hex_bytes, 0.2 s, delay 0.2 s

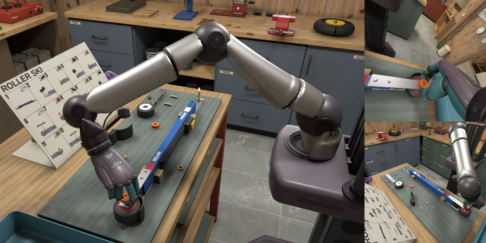R -138 582 541, 0 100 1, 74 1 -67, 20, tips 16 28 124, 24 63 125, 7 63 125, -10 43 56, -22 42 51. Base. Camera 676, 0 55 83, 100 -1 0

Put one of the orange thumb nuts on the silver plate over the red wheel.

80080280B7F9809D40F2B8018117F88008008007F880D808800800800800800800800800800
